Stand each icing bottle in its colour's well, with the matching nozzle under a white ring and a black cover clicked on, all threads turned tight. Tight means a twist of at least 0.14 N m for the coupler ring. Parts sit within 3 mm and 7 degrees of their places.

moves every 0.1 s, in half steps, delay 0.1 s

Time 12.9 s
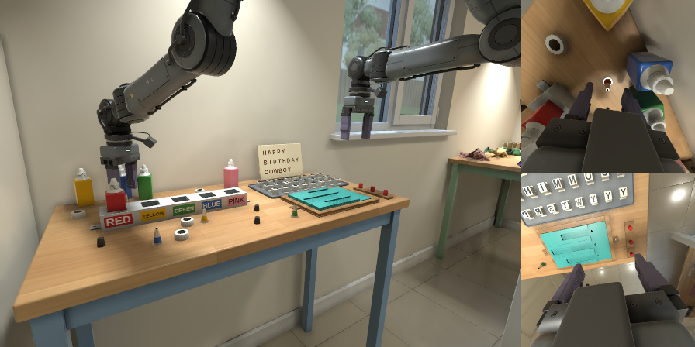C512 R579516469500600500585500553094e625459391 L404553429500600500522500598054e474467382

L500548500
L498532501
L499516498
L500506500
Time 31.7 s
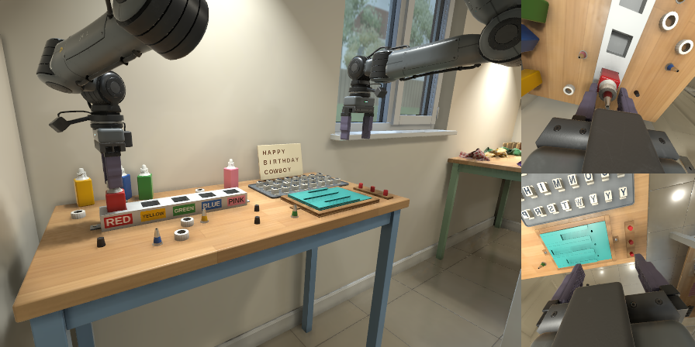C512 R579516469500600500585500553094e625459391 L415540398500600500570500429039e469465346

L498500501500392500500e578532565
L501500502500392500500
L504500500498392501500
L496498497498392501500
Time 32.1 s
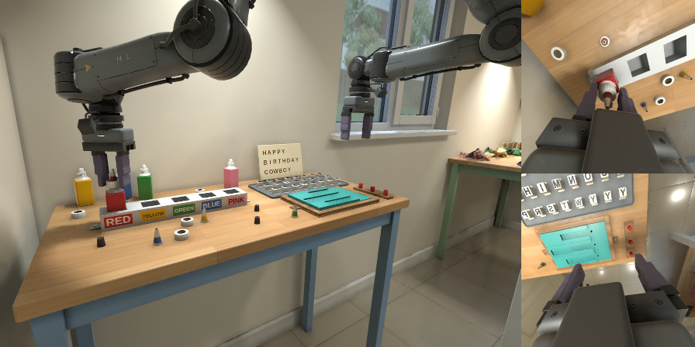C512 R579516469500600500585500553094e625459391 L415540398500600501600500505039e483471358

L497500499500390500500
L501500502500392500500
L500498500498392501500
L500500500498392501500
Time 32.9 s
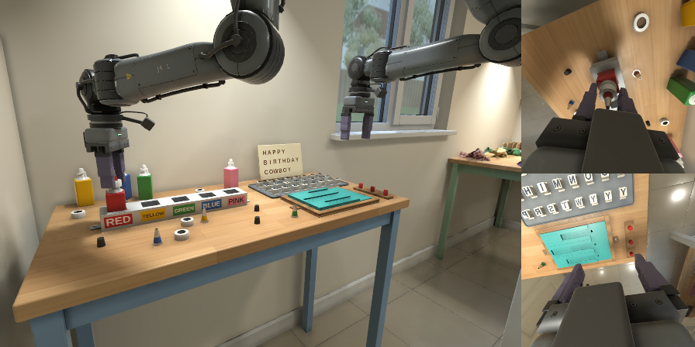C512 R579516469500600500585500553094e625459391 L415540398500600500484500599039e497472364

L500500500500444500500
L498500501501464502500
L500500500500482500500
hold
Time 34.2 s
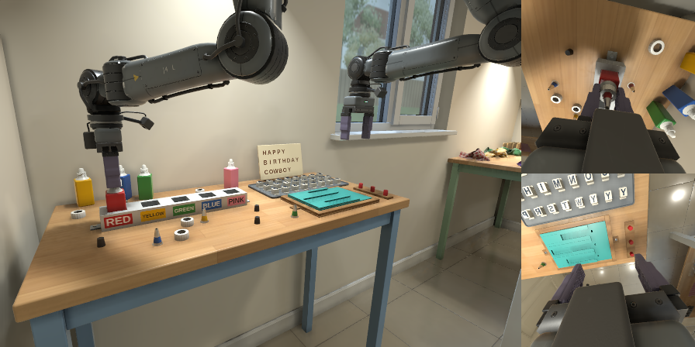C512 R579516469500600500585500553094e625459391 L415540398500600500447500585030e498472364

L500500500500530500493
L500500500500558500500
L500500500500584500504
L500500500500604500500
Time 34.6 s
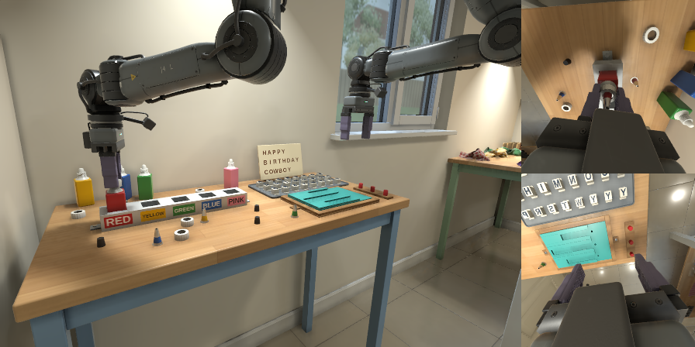C512 R579516469500600500585500553094e625459391 L415540398500600500477500597029e497472364

L500500500500612500500
L500500500500612500500
L499500498500610500500
L499500498500610500500
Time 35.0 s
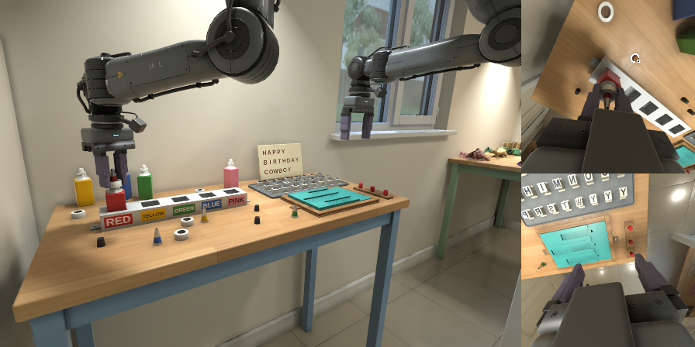C512 R579516469500600500585500553094e625459391 L415540398499600500558500581030e494472362

L500500500499612498500e462496488
L500500500497612499500
L499500498500612500500
L499500498500612500500
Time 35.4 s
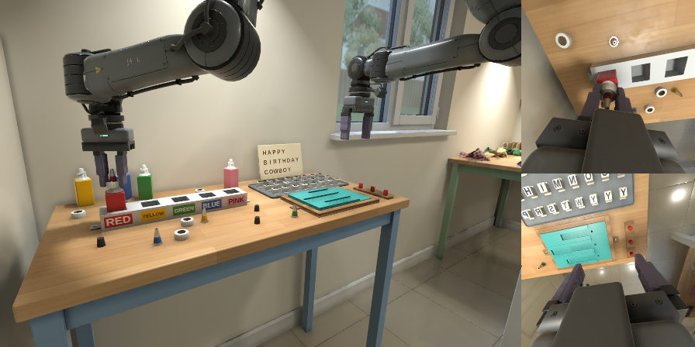C512 R579516469500600500585500553094e625459391 L415540398500600500600500508030e487471359

L499500498498612501500e451488467
L499500498498612501500
L499500498500612500500
L499500498500612500500e447474456
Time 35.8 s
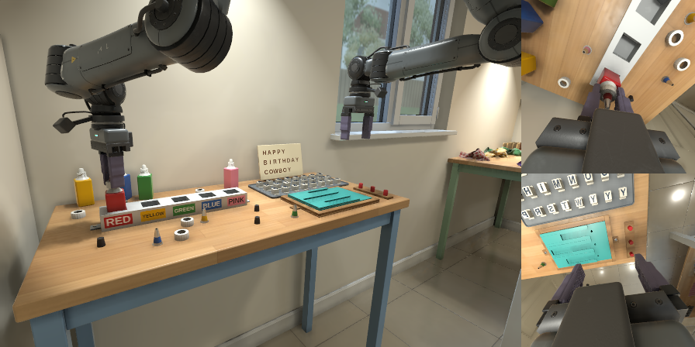C512 R579516469500600500585500553094e625459391 L415540398500600500570500429030e476468352

L499500498500612500500
L500500500500612500500e452470464
L500500500500612500500
L500500500498610501500e456470473
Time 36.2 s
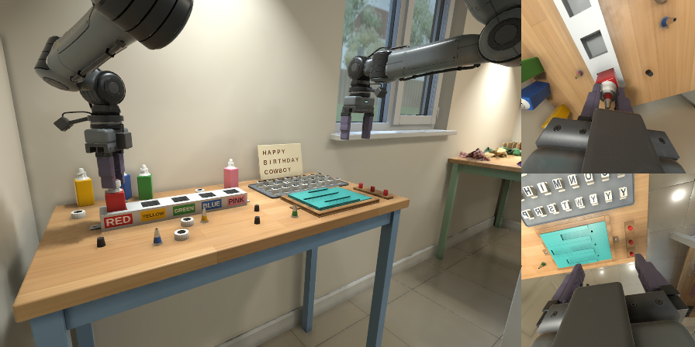C512 R579516469500600500585500553094e625459391 L415540398500600501490501400030e464462342

L499500498498612501500
L499500498500612500500e458468481
L499500498500604500500
L500500500500594500500
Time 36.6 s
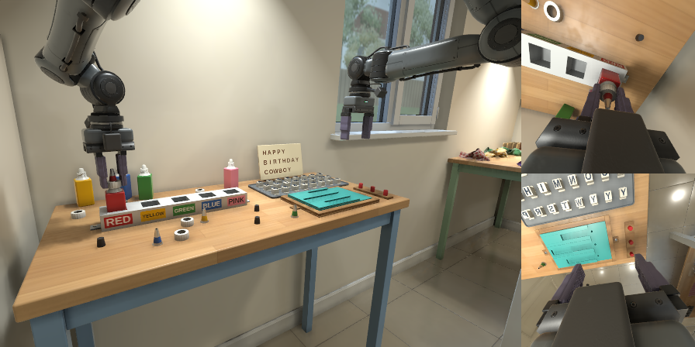C512 R579516469500600500585500553094e625459391 L415540398500600501418501442030e455455337

L498500501498584501500e472476494
L498500501498576501500
L498500501500568500500
L498500501502558499490
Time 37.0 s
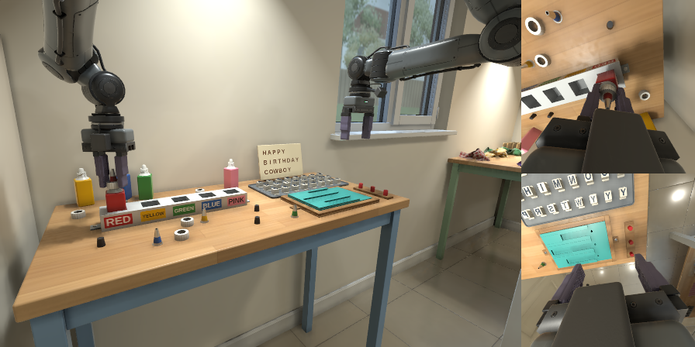C512 R579516469500600500585500553094e625459391 L415541398500600499400500500031e448449335

L500500500503542501500e493492495
L500500500501528502500
hold
L501500502500504500500
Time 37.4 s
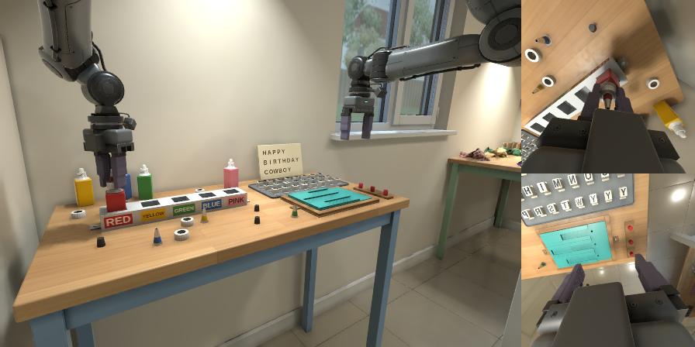C512 R579516469500600500585500553094e625459391 L415541398500600500404500528030e446447334

hold
L501500502500500500504
hold
hold
L501500502500500500529
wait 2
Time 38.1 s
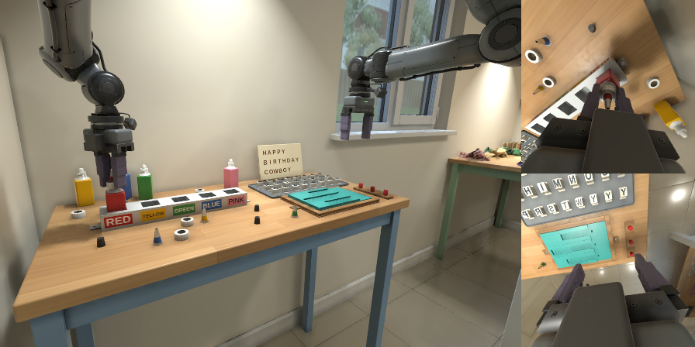C512 R579516469500600500585500553094e625459391 L415541398500600500404500528038e445447335

hold
hold
hold
L499492503500494500500
L498478513500480500500
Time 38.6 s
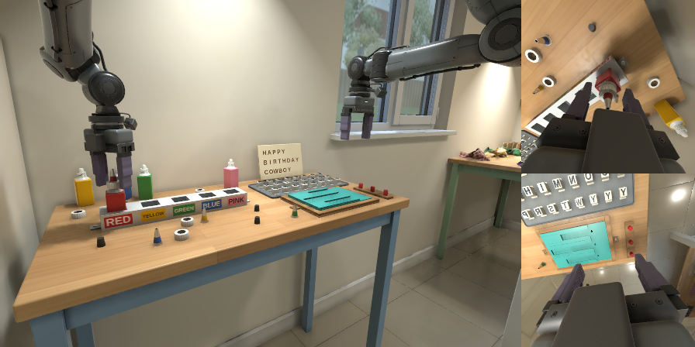C512 R579516469500600500585500553094e625459391 L415541398500600500404500528058e445447335

L497472533500456500500e489500522
L494476557500426500500e479500545
L492484574500406500500e473500564
L492488583500396500500e476504574
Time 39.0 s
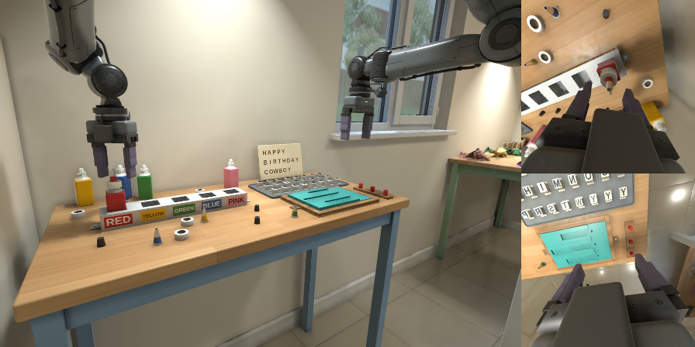C512 R579516468500600500585500553094e625459391 L414536405500600500400500494058e443447340

L493492585500394500500e495516580
L493494585500394500500e512526587
L493496585500394500500e518524590
L493496585500394500500e520518589
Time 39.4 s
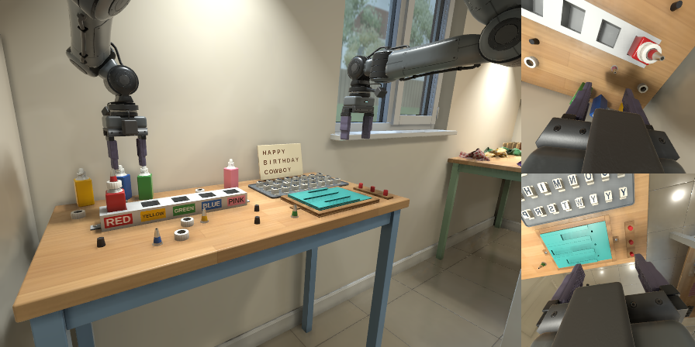C512 R579516469500600500585500553094e625459391 L412534424500600500435500424058e441450358

L493496581500400500500e519512583
L494500569500414500500e524512571
L495504555500432500500
L497508538498452501500
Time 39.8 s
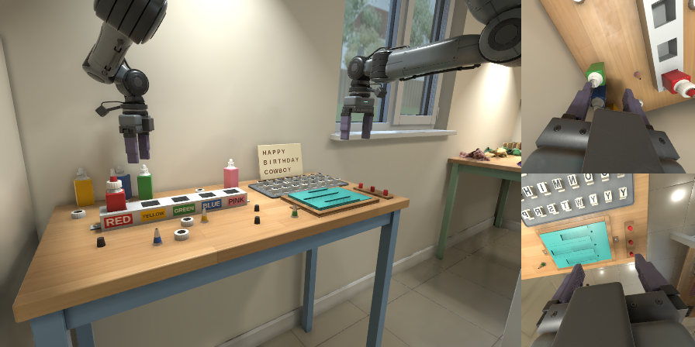C512 R579516469500600500585500553094e625459391 L411533442501600500505500400058e446453376

L497508520499470503500
L499508507
hold
hold
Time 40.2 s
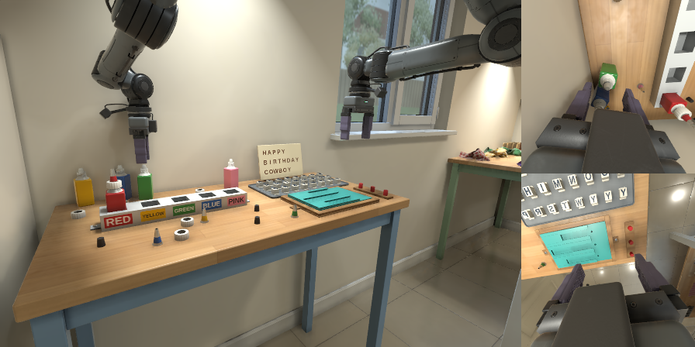C512 R579516469500600500585500553094e625459391 L411535447500600500530500405058e448454382

hold
hold
L500530500500498500500
L499558503
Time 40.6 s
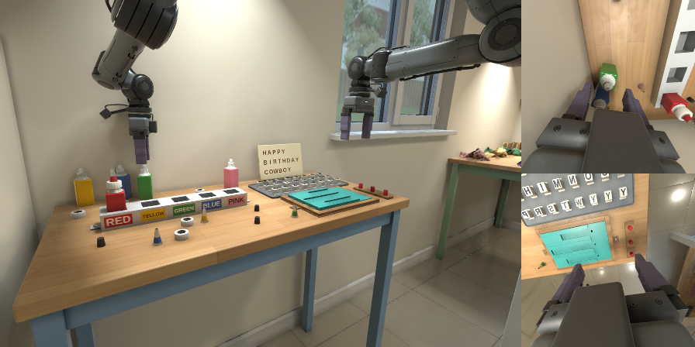C512 R579516469500600500585500553094e625459391 L410536447500600500530500405058e448454382

L501570502
L501568502
L500552500
L500532500
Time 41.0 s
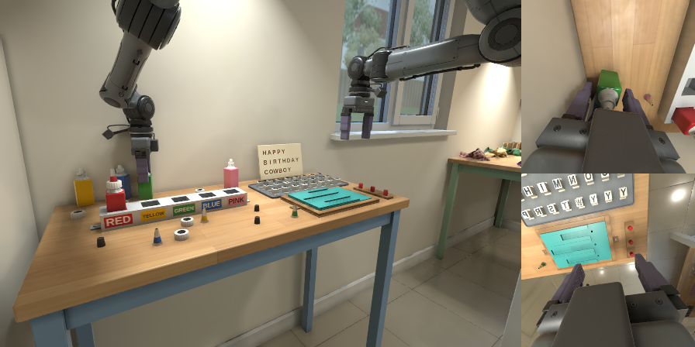C512 R579516469500600500585500553094e625459391 L411551447500600499530499405058e448453385

L498514501
hold
L500502500
hold
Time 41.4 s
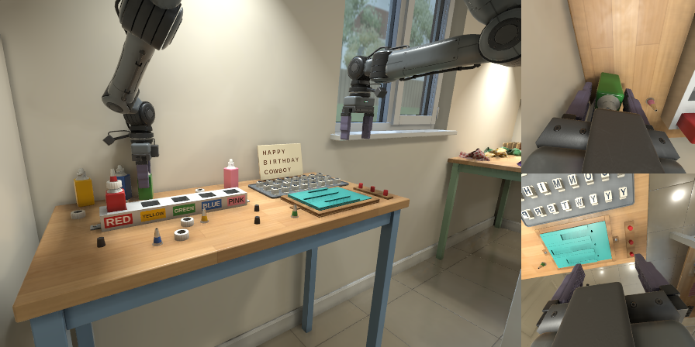C512 R579516469500600500585500553094e625459391 L410553448500600500530500405058e449453387

L502500499500500500478
hold
hold
hold
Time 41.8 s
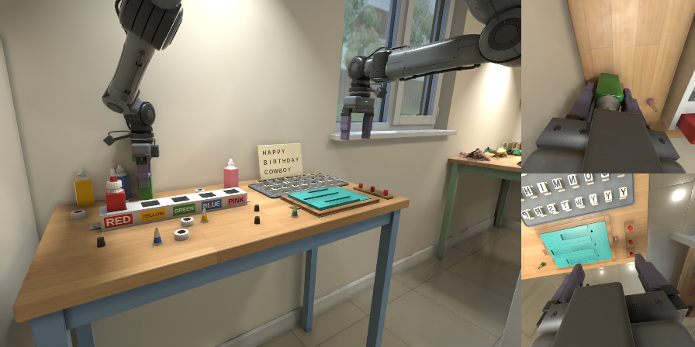C512 R579516469500600500585500553094e625459391 L411554447500600500530500405045e449453387

hold
hold
L500496500500496500492
L505476497500482500500
L513456491500464500500
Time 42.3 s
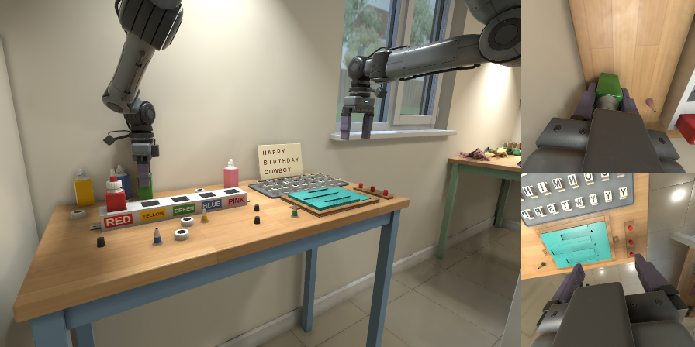C512 R579516469500600500585500553094e625459391 L411553447500600500533500406043e449453387

L535450472502434499500e544544443
L559456453502410499500e583562434
L575470440499398498500
L579480436499394498500
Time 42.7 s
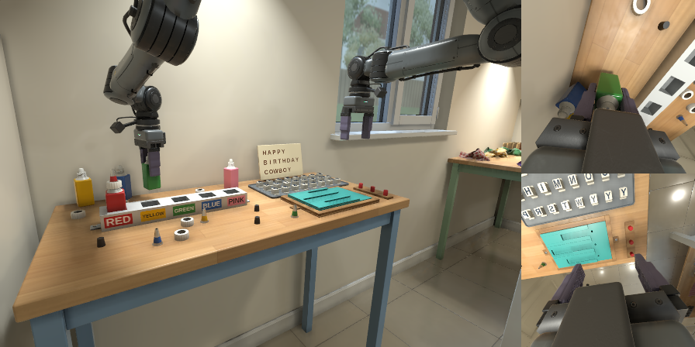C512 R579516468500600500585500553094e625459391 L420542440500600501578501438043e459462374

L581488435499392498500
L583494434497394499500
L576498442497404499500
L561498452500418500500
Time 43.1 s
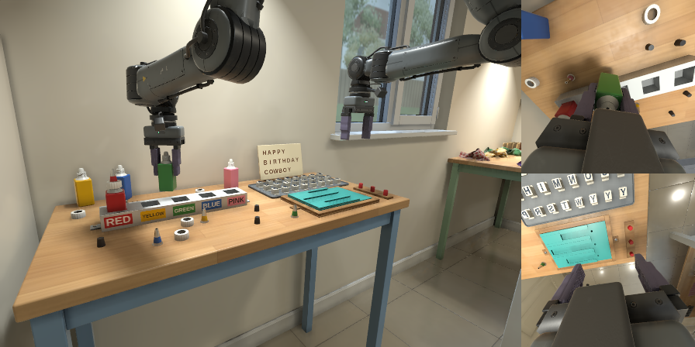C512 R579516469500600500585500553094e625459391 L438540425500600500599500514043e488472364

L542502464500440500500
L531508477500460500500
L515508490500480500500
L504506498
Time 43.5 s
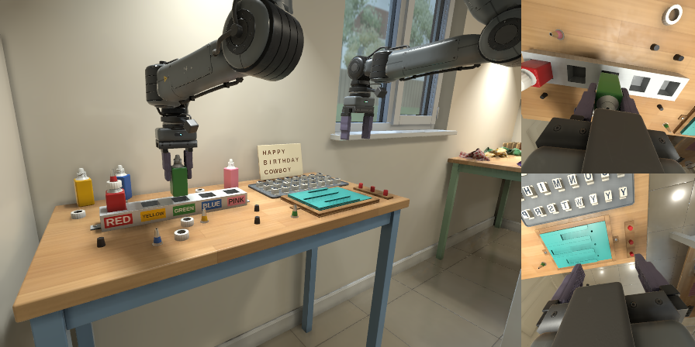C512 R579516469500600500585500553094e625459391 L447541418500600500585500553043e502472354

hold
hold
hold
L500514500
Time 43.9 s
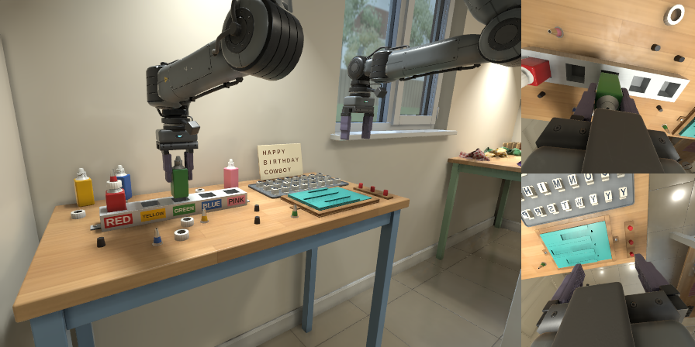C512 R579516469500600500585500553094e625459391 L447542418500600500585500553043e501472353

L501526502
L500530500
L500532500
L500530500
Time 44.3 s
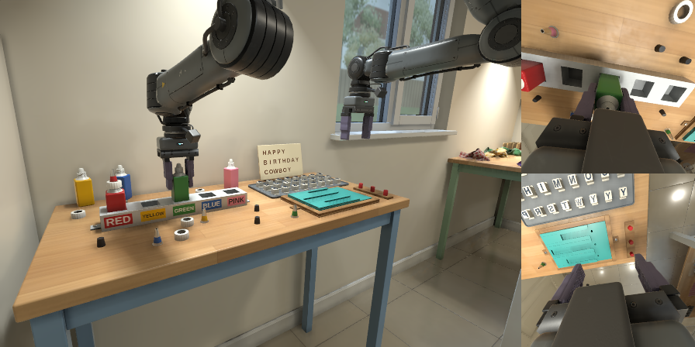C512 R579516469500600500585500553094e625459391 L447547418500600500585500553043e498471351

L500524500
L501514502
L500506500
hold
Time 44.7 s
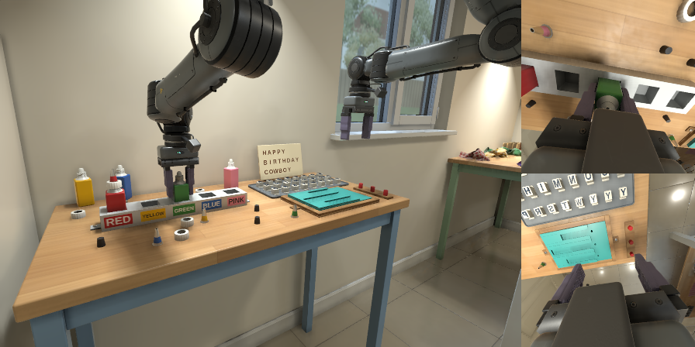C512 R579516469500600500585500553094e625459391 L447552418500600500585500553043e494471349

hold
hold
L500500500500500500511
hold
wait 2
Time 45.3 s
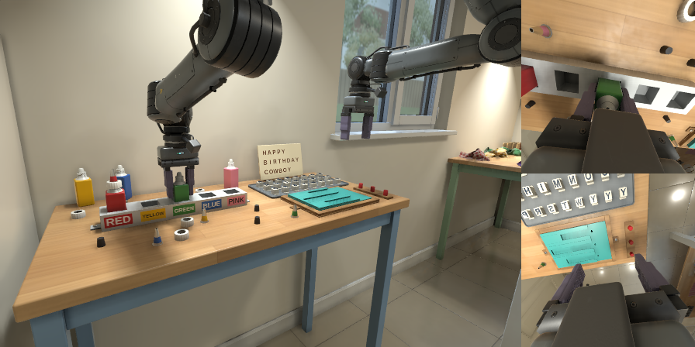C512 R579516469500600500585500553094e625459391 L447552418500600500585500553050e493471349

hold
hold
L501486502500498500500
L501462502500496500500
L502436508500494500500
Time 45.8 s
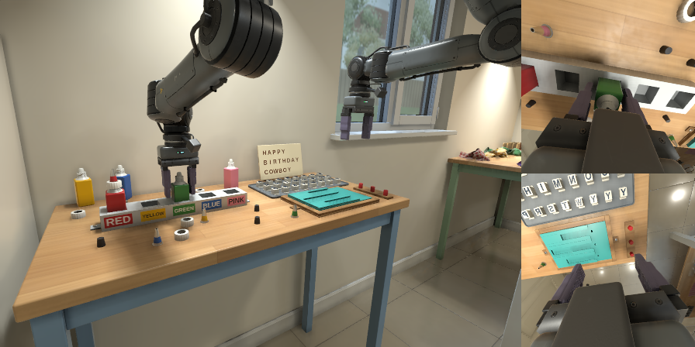C512 R579516469500600500585500553094e625459391 L447551418500600500584500554054e494471350

L504414516500490500500
L508416532500488500500
L514440547500490500500
L517474566500490500500
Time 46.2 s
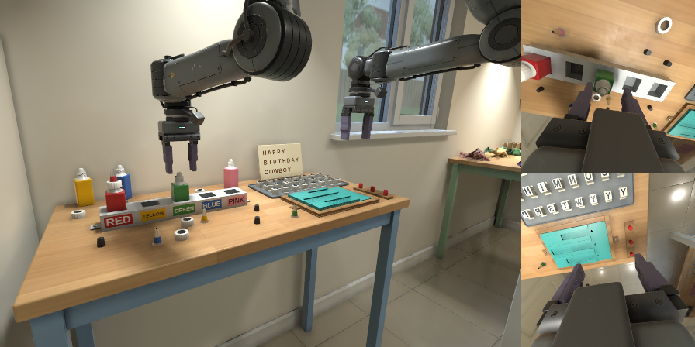C512 R579516469500600500585500553094e625459391 L448534422500600501581500559054e506472359

L523508585500488500500
L524540589500488500500
L523564578500486500500
L518578556500486500500
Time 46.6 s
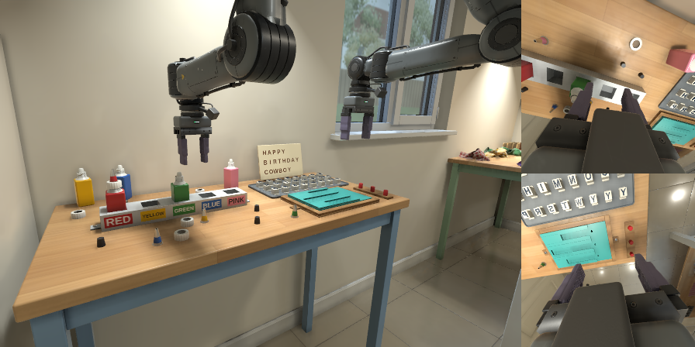C512 R579516469500600500585500553094e625459391 L453535440500600500575500566054e498472365

L511580533500490500500
L504568516502492499500
L501552506502494499500
L501534502
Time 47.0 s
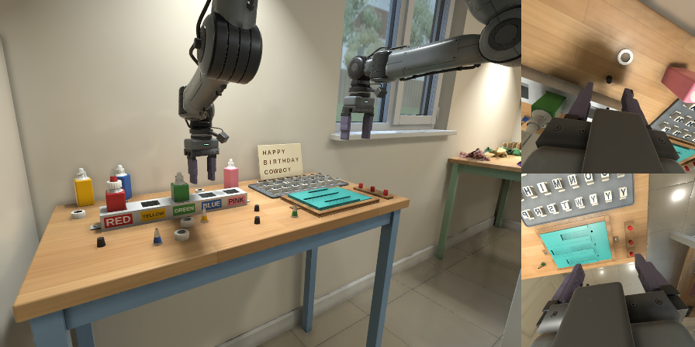C512 R579516469500600500585500553094e625459391 L456552448500600500569500572054e487471369

L500516500
L500506500
hold
hold
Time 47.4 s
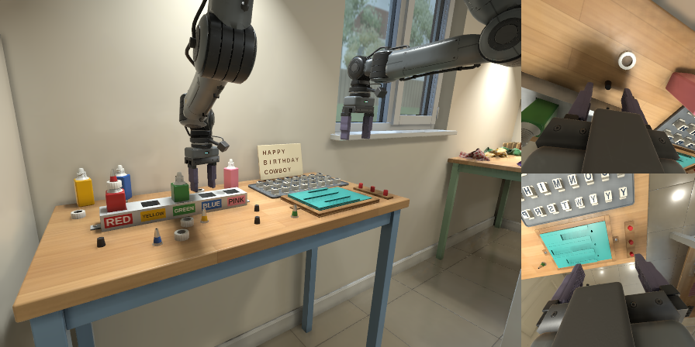C512 R579516469500600500585500553094e625459391 L456556449500600500568500573054e485471370

L500500500500498500500
hold
L500500500500500500500
L499510498500500500476
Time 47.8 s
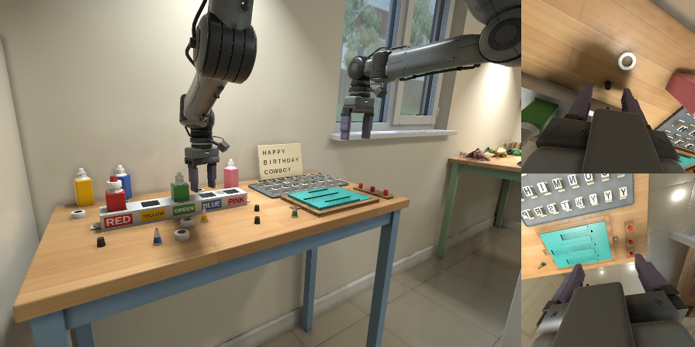C512 R579516469500600500585500553094e625459391 L456556449500600500568500574054e485471370

L499528498
L500536500
L498528501
L500518500
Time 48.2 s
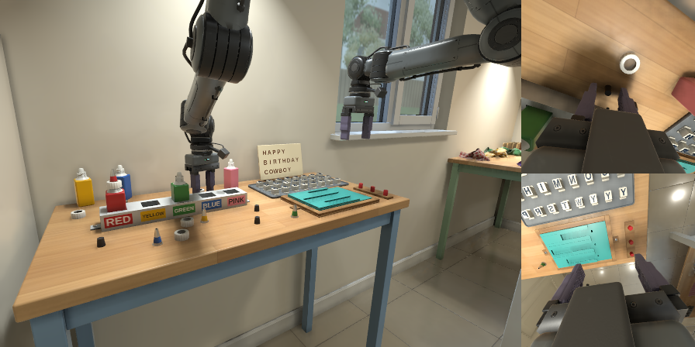C512 R579516469500600500585500553094e625459391 L456562448500600500568500574034e484471371

hold
hold
hold
hold
hold
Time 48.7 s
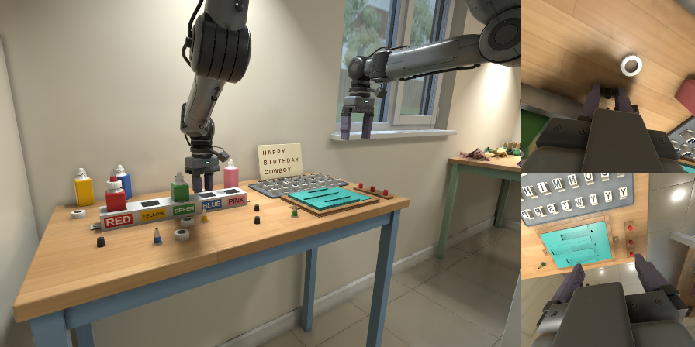C512 R579516469500600500585500553094e625459391 L456564448500600500568500574030e483471372

hold
L500500500500500500478
hold
hold
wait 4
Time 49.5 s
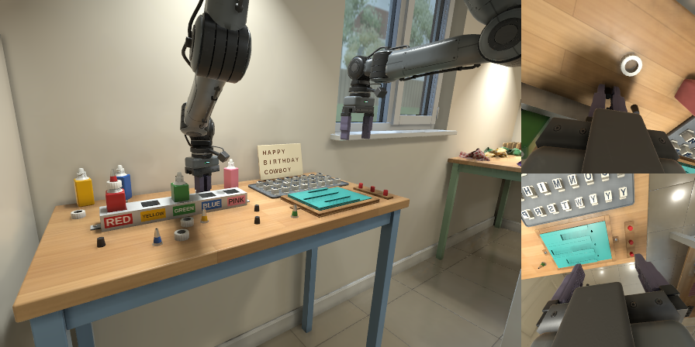C512 R579516469500600500585500553094e625459391 L456564448500600500568500574014e483471372

hold
L497484499500498500500
L495454496500494500500
L484428479500488500500
L465416455500480500500
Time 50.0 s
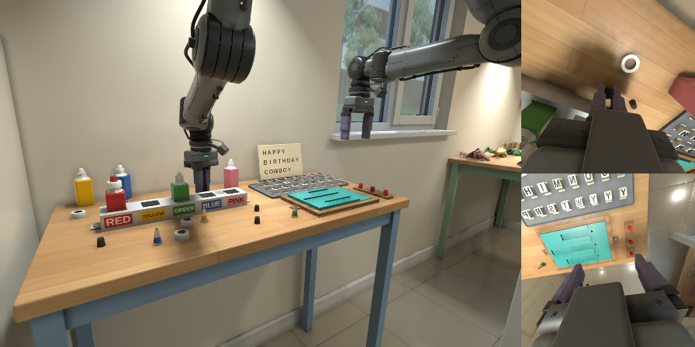C512 R579516469500600500585500553094e625459391 L455557448500600500565500576014e485471370

L446418431500476500500
L434430417498476501500
L428442411497476499500
L426452408499474498500
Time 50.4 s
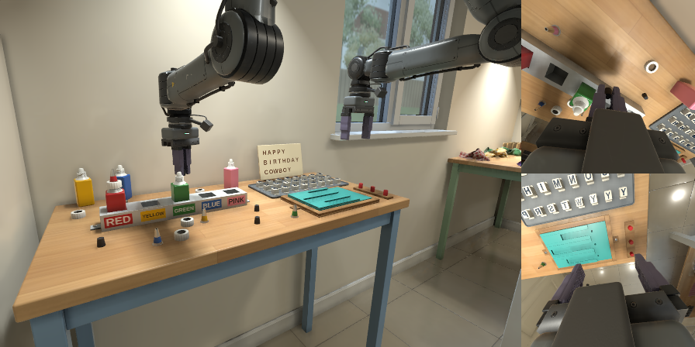C512 R579516469500600500585500553094e625459391 L442540432500600501551499586014e495472363

L424460404498474501500
L424462402498476501500
L427464410498478501500
L435470419498480501500
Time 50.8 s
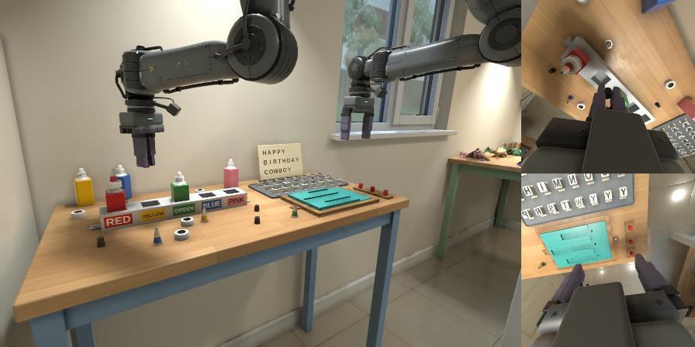C512 R579516468500600500585500553094e625459391 L426530411500600501534499594014e502472366

L448480435500482500500
L462494454500488500500
L480504475498494501500
L492506489
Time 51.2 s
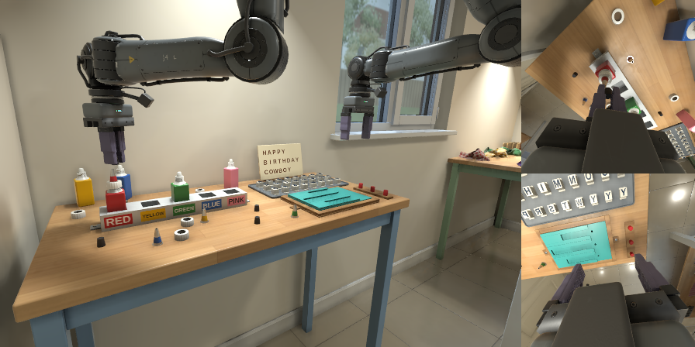C512 R579516469500600500585500553094e625459391 L416527399500600501523499597014e499472370

L498504496500498500500
hold
hold
L501512502
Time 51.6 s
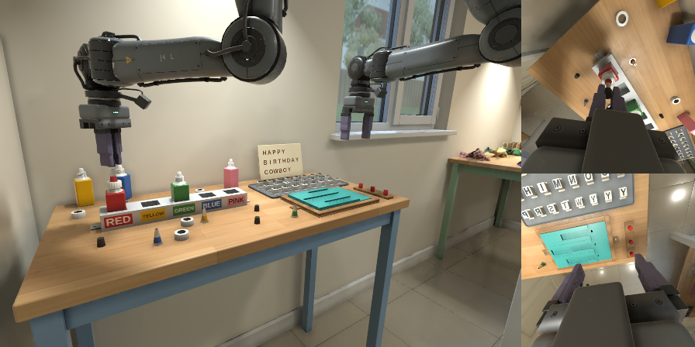C512 R579516469500600500585500553094e625459391 L415528398500600500522500598014e498472369

L501524502
L501524502
L498516501
L500516500
